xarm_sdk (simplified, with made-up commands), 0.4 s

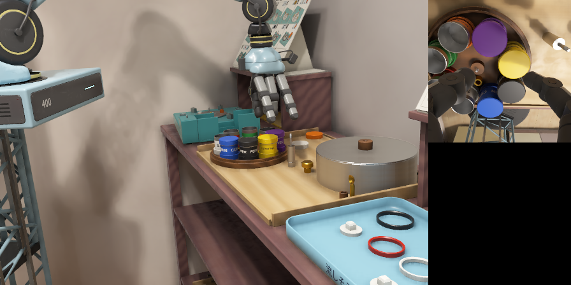R 588 322 142, 0 -1 -100, 45 -89 1, 60, tips 0 -43 176, 30 122 160, 0 40 178, -30 122 160. Camera 700 -925 402, -20 95 -26, 98 18 -7
arm.set_servo_cartesian([588.1, 322.0, 141.5, 179.7, 0.1, 26.5])
arm.set_gripper_position(333)
arm.move_thumb(0.0, -42.5, 175.7)
arm.move_index(30.3, 121.7, 159.8)
arm.move_middle(0.0, 40.4, 177.6)
arm.move_ring(-30.3, 121.6, 159.7)

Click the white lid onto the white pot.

arm.set_servo_cartesian([623.7, 365.8, 136.4, 179.6, -0.3, 44.0])
arm.set_gripper_position(339)
arm.move_thumb(0.0, -43.3, 175.6)
arm.move_index(30.3, 124.8, 156.7)
arm.move_middle(0.0, 40.7, 177.7)
arm.move_ring(-30.3, 124.5, 157.2)
